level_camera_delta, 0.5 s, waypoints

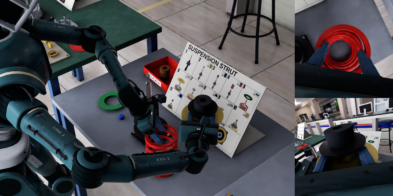R 132 938 1089, 19 0 98, 98 0 -19, 54. L 2 1125 1185, 49 87 -1, -3 1 -100, 67. Base. Camera 2022, -3 63 78, 100 4 0

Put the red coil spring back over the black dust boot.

R500498500501500500488 L500454502500500500516 B500500500
